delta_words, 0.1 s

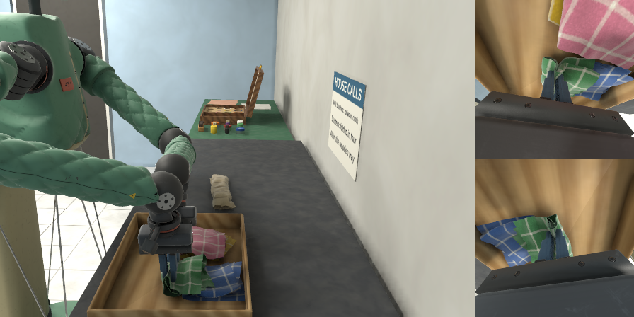R -142 533 839, 3 99 10, -100 4 -2, 7. L -145 534 920, 4 93 -37, 100 -3 3, 5. Base. Camera 1431, 1 29 96, 100 -2 0

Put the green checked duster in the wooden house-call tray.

R down 1 tipleft 1 close 1 L right 1 down 1 tipleft 1 close 1 B500500500
